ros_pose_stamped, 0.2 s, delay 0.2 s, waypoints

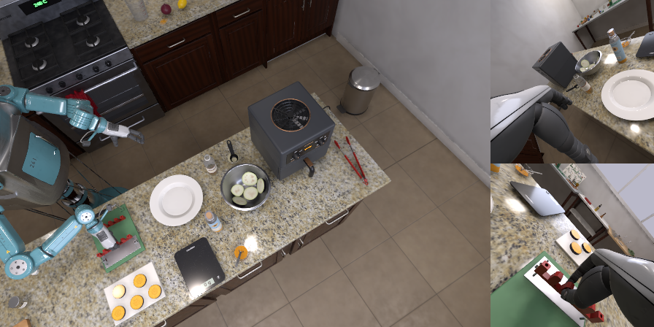R 426 -401 71, -5 -2 -100, 43 -90 0, 1, tips 15 35 124, 16 56 125, 6 44 63. L 562 -15 299, 0 0 -100, -100 0 0, 96, tips 15 12 123, 21 -106 124, 4 -106 125. Base. Camera 1086 -737 1418, -2 43 -90, 99 -12 -8
right_pose: {position: {x: 0.4260, y: -0.4011, z: 0.0712}, orientation: {x: 0.975, y: 0.220, z: -0.028, w: 0.004}}
right_gripper: {position: 0.0007}
right_thumb: {thumb_x: 0.0151, thumb_y: 0.0345, thumb_z: 0.1239}
right_index: {index_x: 0.0160, index_y: 0.0563, index_z: 0.1252}
right_middle: {middle_x: 0.0064, middle_y: 0.0441, middle_z: 0.0633}
left_pose: {position: {x: 0.5617, y: -0.0150, z: 0.2985}, orientation: {x: -0.707, y: 0.707, z: 0.000, w: 0.000}}
left_gripper: {position: 0.0960}
left_thumb: {thumb_x: 0.0152, thumb_y: 0.0120, thumb_z: 0.1231}
left_index: {index_x: 0.0212, index_y: -0.1057, index_z: 0.1242}
left_middle: {middle_x: 0.0041, middle_y: -0.1062, middle_z: 0.1253}
base: {forward: 0.0000, left: 0.0000, turn_left: 0.000}

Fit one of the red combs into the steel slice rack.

right_pose: {position: {x: 0.4262, y: -0.4015, z: 0.0682}, orientation: {x: 0.976, y: 0.215, z: -0.027, w: 0.019}}
right_gripper: {position: 0.0000}
right_thumb: {thumb_x: 0.0163, thumb_y: 0.0466, thumb_z: 0.1199}
right_index: {index_x: 0.0180, index_y: 0.0444, index_z: 0.1207}
right_middle: {middle_x: 0.0063, middle_y: 0.0441, middle_z: 0.0631}
left_pose: {position: {x: 0.5615, y: -0.0153, z: 0.2987}, orientation: {x: -0.708, y: 0.707, z: 0.000, w: 0.000}}
base: {forward: 0.0001, left: 0.0000, turn_left: 0.000}
